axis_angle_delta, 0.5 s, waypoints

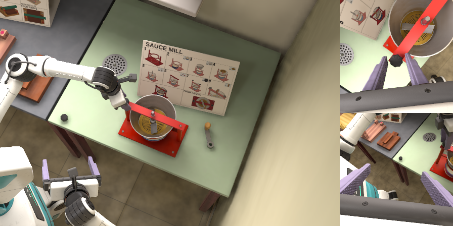R 306 -4 395, 7 74 -67, 89 -35 -30, 128. L 583 163 208, 20 -3 -98, -16 -99 0, 44. Base. Camera 400 -413 1651, 20 29 -94, 86 -51 2

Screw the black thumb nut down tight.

right position: 0.0 0.0 0.1; rotation: 0.72 0.14 0.68 0.1
left position: 0.0 0.0 0.0; rotation: 0.15 0.99 -0.02 11.6
base: 0.0 0.0 0.0
